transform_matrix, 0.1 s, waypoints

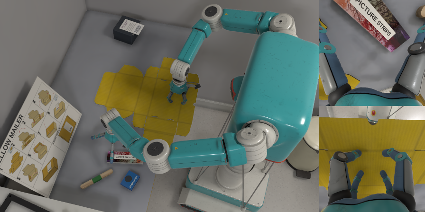R 388 -53 838, -3 3 -100, 57 82 1, 65, tips 0 -39 123, 39 0 123, 0 39 123, -39 0 123. L 569 275 836, 0 0 -100, -26 97 0, 126, tips 0 105 99, 104 0 100, 0 -104 100, -103 0 101. Base. Camera 168 848 2283, 17 -49 -86, -93 -36 2
right matrix: -0.820 0.571 -0.035 0.388 0.570 0.821 0.033 -0.053 0.047 0.007 -0.999 0.838; gripper: 0.065; thumb: 0.000 -0.039 0.123; index: 0.039 0.000 0.123; middle: 0.000 0.039 0.123; ring: -0.039 0.000 0.123
left matrix: -0.966 -0.260 0.002 0.569 -0.260 0.966 -0.001 0.275 -0.002 -0.001 -1.000 0.836; gripper: 0.126; thumb: 0.000 0.105 0.099; index: 0.104 0.000 0.100; middle: 0.000 -0.104 0.100; ring: -0.103 0.000 0.101
base: 0.000 0.000 0.000

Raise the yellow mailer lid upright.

right matrix: -0.827 0.559 -0.056 0.398 0.557 0.829 0.051 -0.031 0.075 0.011 -0.997 0.837; gripper: 0.066; index: 0.040 0.000 0.123; middle: 0.000 0.040 0.123; ring: -0.040 0.000 0.123
left matrix: -0.970 -0.243 0.010 0.584 -0.243 0.970 0.001 0.271 -0.009 -0.001 -1.000 0.816; index: 0.104 0.000 0.099; middle: 0.000 -0.104 0.099; ring: -0.105 0.000 0.099
base: 0.000 0.000 -0.001
